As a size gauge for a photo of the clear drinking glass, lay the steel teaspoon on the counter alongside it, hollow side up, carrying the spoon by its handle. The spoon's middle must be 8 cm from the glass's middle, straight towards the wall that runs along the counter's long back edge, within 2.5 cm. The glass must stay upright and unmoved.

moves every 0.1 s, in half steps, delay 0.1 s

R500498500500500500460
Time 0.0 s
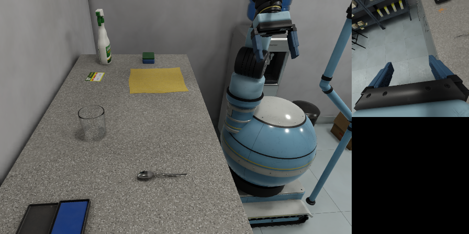C535 R578559422515573433401511490094e612484559

R497502498499502502460
R489510499498508503460
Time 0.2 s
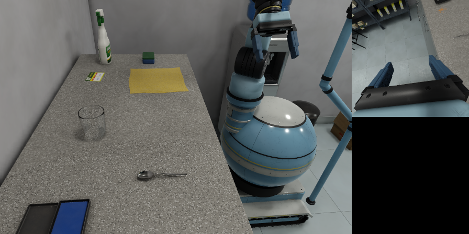C535 R578559422515573433401511490094e612484559

R481520496495514504500
R475526495494520506460
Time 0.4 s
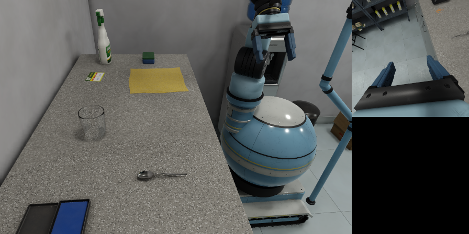C535 R576561422511573432401509493080e612484559

R468532491492526509464
R463538488491532511500
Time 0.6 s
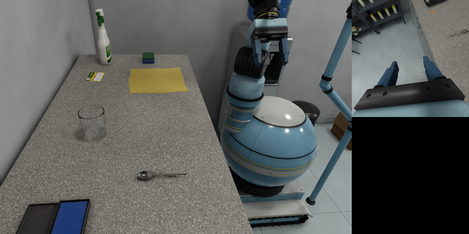C535 R573564421504571430400507501062e613484558

R458538485489534512500
R458538485489534512500
